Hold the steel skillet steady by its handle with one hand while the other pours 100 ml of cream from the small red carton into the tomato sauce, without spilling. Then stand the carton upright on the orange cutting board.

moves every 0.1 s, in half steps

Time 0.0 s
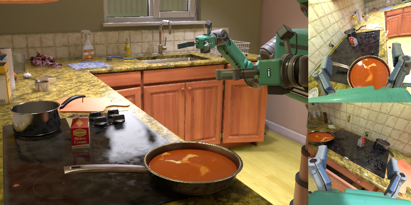C515 R536542622434512426425500566116e629588694 L544537448435515575576504565116e661525385

R502498500 L502498500
B504496503
B513487512
B524476523
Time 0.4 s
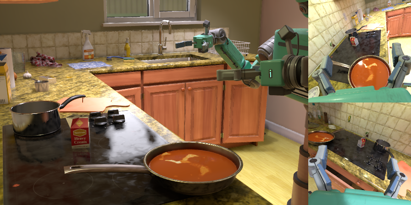C515 R534541620435512425424500565116e624588695 L544537447434515574575504566116e661525387

B533468532
B538464535
B536465533
B529472527
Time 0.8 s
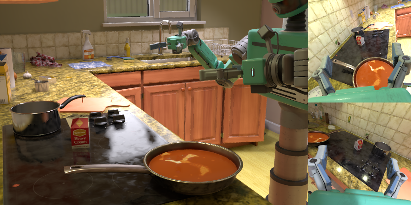C515 R504542621443512418418501557116e593589702 L533537450427516567568504573116e657524399

L510496495 B517484517
hold
hold
hold
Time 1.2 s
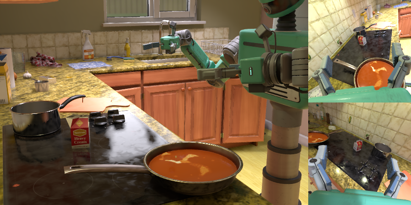C515 R501542619445512417417500555116e582587704 L533537448426515565566504575116e658526402

hold
hold
hold
hold
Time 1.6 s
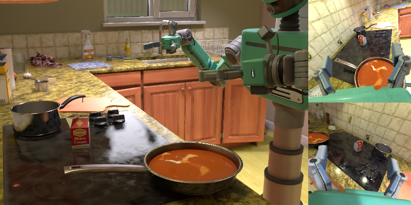C515 R501542618445513417417500556116e583588703 L533537448426515565567504575116e657525401

R502498505
hold
hold
R498500493502498501478 L497502497503498499460 B500500500
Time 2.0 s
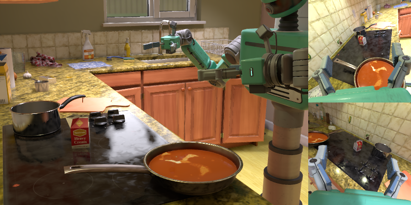C515 R500542619445513417417500555116e583588703 L533537448426515565566504575116e657525402

R493502489504498499500 L489506496504494499460
R484508480507496498500 L475512493509490499460
R474514470509492499500 L463518491514484496500
R464520458511488498500 L448526486518478496464
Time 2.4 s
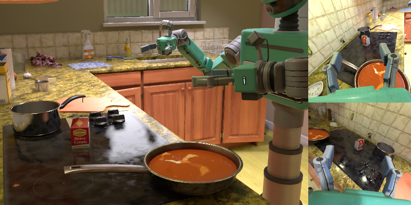C515 R496545613449518416414498551094e577583705 L526540447420512559559497580076e653525401

R455526451514488496500 L436532482521474494500
R451528445518486496500 L433536479523472495500
R449530440518484496500 L433536479523472495500
R447530438518484496500 L435536480522472493500
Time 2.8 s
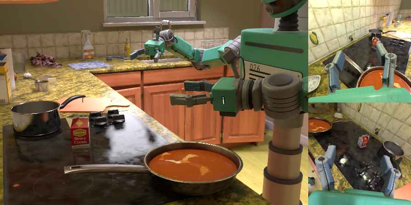C515 R485551601460530413409495541094e562567708 L511549443411507545543481588070e643533400

R446532435520484496500 L434536482520472490500
R444532434520484496500 L439536487515472486500
R444532436520484496500 L442534491508474484500
R445530437520484496500 L444530498501478479500
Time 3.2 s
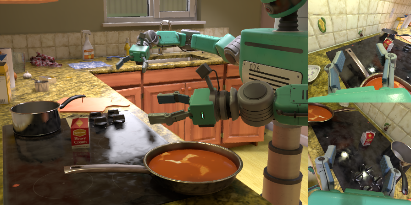C515 R474558589470542414405493530094e543540702 L499556441406513530525470592070e632543400

R445530437520484496500 L446530505496480473500
R444532434518484496500 L449530508492482468500
R444532434518484496500 L451530508488484466500
R444532434518484496500 L452528509488484466500
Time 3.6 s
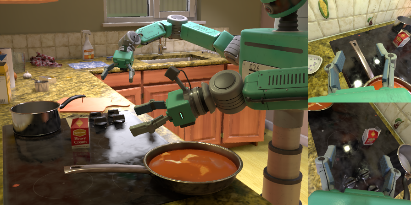C515 R460566574483556419401493516094e526523685 L486564442408537515505472596070e617532404

R447530433520482496500 L452530509488482466500
R447530433520482496500 L452530509488482466500
R447530433518484498500e431510392 L452530509488484466500e410442566
R446530435518484498500e437524388 L452530509488484466500e410454573
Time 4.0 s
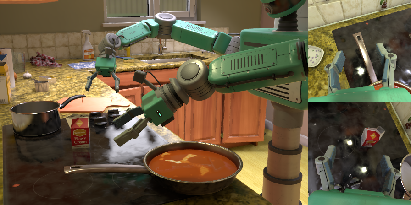C515 R449572562494566425400495504094e511521664 L477571444418556503489479597070e600520415

R445530437520484496500e442536381 L454528510488484466500e409474575
R447528439518486496500 L456530510488484466500e411496575
R452528443518488498500 L456528510488484466500
R463520454515488499500 L463526509491486471500
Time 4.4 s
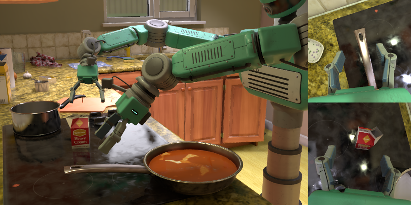C515 R436580548505577436400499490094e501527639 L465578446437576487473494596070e582516430

R472512463511490499500e482536403 L470516507493490478500
R483508475506494500500e487534426 L484512505494492485500
R491506484504498499500e493526445 L490504505497494490500
R496500492 L497502501
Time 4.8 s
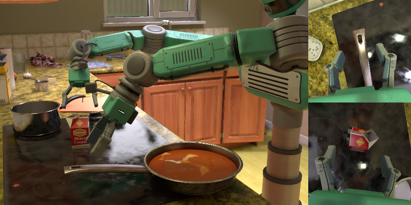C515 R432583543509580440401501486094e498532625 L460581447446582482468500595070e573519440

R503496497501500503500
hold
hold
hold
hold
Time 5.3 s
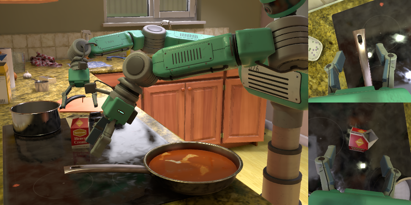C515 R432583543508580440401500486094e498532624 L460581447446582482468500595070e573520440

L504496499
R509494499 L507494498
hold
R506494500 L507494498
L504496499
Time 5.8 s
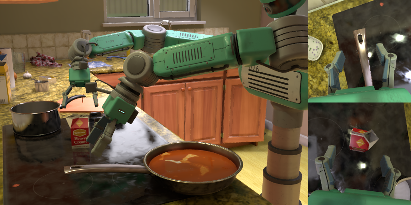C515 R433582543508580440401500486094e498532625 L461581447446582482468500595070e573519440

hold
R505496498
R506504496 L504502501
R507514492 L504510501
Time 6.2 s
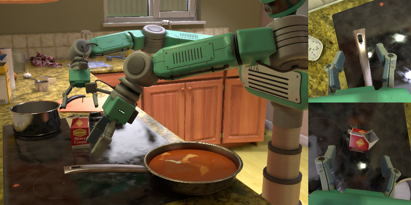C515 R433583543508580440401500486094e498532625 L461581447446582482468500595070e573519440

R507530486 L502524501
R507542479 L500532500
R507550473 L500542500
R508550469 L497546501
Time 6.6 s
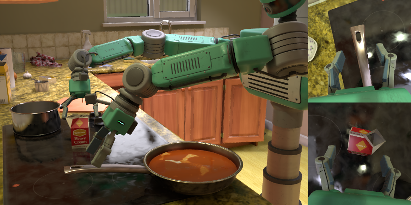C515 R433593538508580440401500486094e498537621 L460589447446582482468500595070e572523440

R508546469 L496544501
R509540474 L496538499
R508530475500500500500 L495526496
R507522479 L497518497
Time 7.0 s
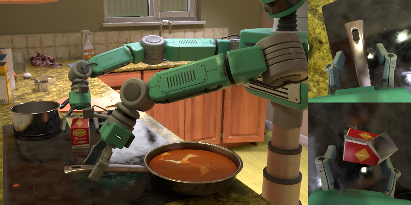C515 R434601532509580440401500486094e498542616 L458597447446582482468500595070e569528442

R507514486 L499508497
R507508492 L500504500
R505500498 L502500501
R504498499
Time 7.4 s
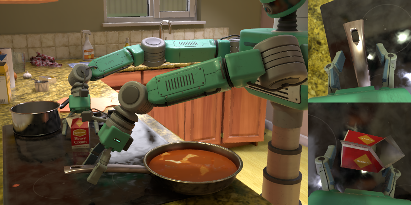C515 R434604531509580440401500486094e498544613 L457598447446582482468500595070e568530442

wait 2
R506496500500500500460 L504496501500500500460
R506496502500500500460 L504496501500500500460
R504496501500500500460 L504496501500500500460
hold
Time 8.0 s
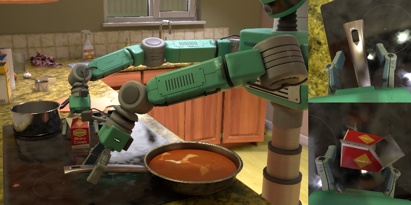C515 R434604531509580440401500486085e498545613 L457598447446582482468500595068e568530443

R504496499500500500460
L504498499500500500460
L504498499500500500481
hold
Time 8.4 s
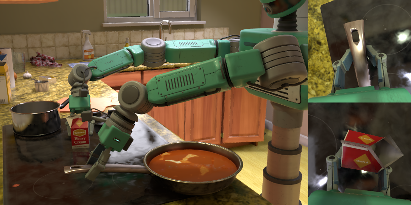C515 R434604531509580440401500486055e498545613 L457598447446582482468500595028e568530443

hold
hold
R506492500
R506486500
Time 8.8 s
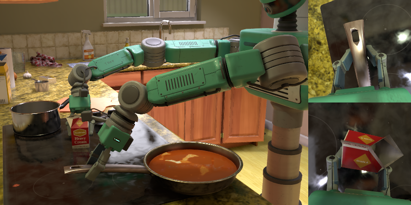C515 R434604531509580440401501486055e498545613 L457598447446582482468500595028e568530443

R511474498500502500500
R519462494
R532450488499502502500
R543442481500504500500
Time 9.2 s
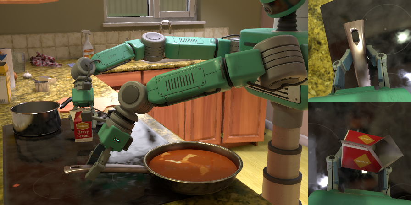C515 R437597529508580440401500487055e498539617 L457598447446582482468500595028e568530443

R556438473500504500500
R566438468501506498500
R576446463501506496500e509448505
R582458458500506494500e510454497
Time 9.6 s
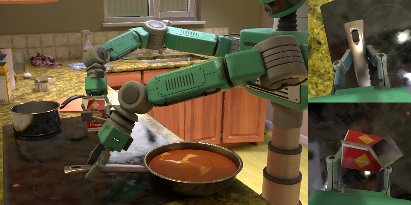C515 R450586523506580440400501491055e499528622 L457598447446582482468500595028e568530443

R590472455499506491500e510460491
R595482452499508489500e507472486
R598490449500508487500e507476479
R600496448499508485500e508478471
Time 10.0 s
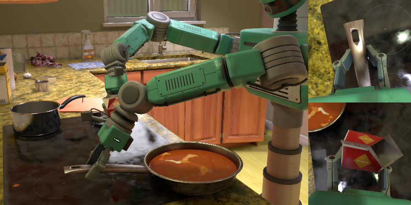C515 R469582513509579439400509497055e501519620 L457598447446582482468500595028e568530443

R602500448499508485500
R602500450499508485500
R602498450499508485500
R602498448499508485500
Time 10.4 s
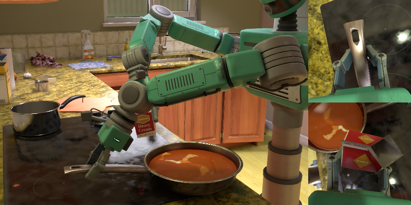C515 R490583502514577438402520503055e504513613 L457598447446582482468500595028e568530443

R602498448499508485500
R602500450501508485500
R600500450501508485500
R600498450498508487500
